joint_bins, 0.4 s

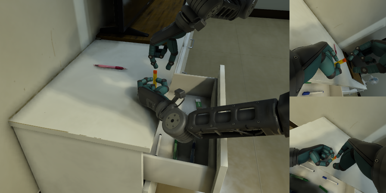R joints 8 13 -65 116 -21 -91 63, 332 39 555, -1 0 -100, 100 0 -1, 12, tips 15 27 125, 15 66 126, 6 44 75, -10 40 66. L joints -19 11 -14 82 127 -46 -35, 355 38 502, 1 -100 6, -100 0 9, 1, tips 17 -34 107, 18 -56 108, 7 -44 67, -10 -41 60. Torso joints 122. Camera 229 710 918, 19 -79 -58, -97 -23 0

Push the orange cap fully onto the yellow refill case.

127 129 128 124 127 132 130 33 128 128 128 128 128 128 128 128 128 128 128 128 128 128 128 128 128 128 128 0 128 128 128 128 128 128 128 128 128 128 128 128 128
